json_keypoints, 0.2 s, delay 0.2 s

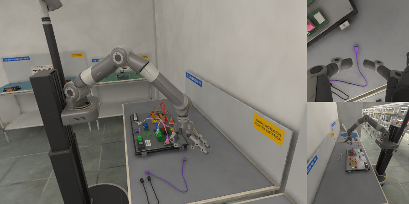R 633 -324 93, 4 -3 -100, 81 -58 5, 25, tips 0 -25 158, 30 124 157, 0 23 160, -30 125 157. Base. Camera 302 -1188 739, 18 92 -36, 98 -21 -6
{"arm": {"points": [628.3, -320.6, 212.9, 614.3, -311.2, 92.0, 650.9, -337.6, 94.1], "thumb": [0.0, -25.2, 157.9], "index": [30.3, 124.2, 156.8], "middle": [0.0, 23.3, 160.0], "ring": [-30.3, 124.6, 156.9]}, "base": [0.0, 0.0, 0.000]}

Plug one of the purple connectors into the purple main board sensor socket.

{"arm": {"points": [626.1, -322.1, 155.5, 612.9, -313.0, 34.4, 651.3, -337.0, 36.9], "thumb": [0.0, -25.8, 157.8], "index": [30.3, 124.2, 156.7], "middle": [0.0, 23.2, 160.1], "ring": [-30.3, 124.5, 157.7]}}
